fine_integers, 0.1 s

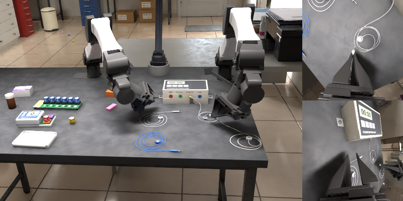R 373 35 47, -40 68 -62, -5 66 75, 20. L 474 249 41, -5 -38 -93, -68 69 -25, 5. Camera 1447 217 569, -88 -16 -44, -16 99 -4
37292,3463,4705,2971,-25338,-11302,1956,47379,24875,4114,10445,-27185,5037,496

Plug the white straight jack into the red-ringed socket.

37291,3458,4683,2957,-25335,-11299,1956,46568,22049,4287,8587,-27653,5720,0
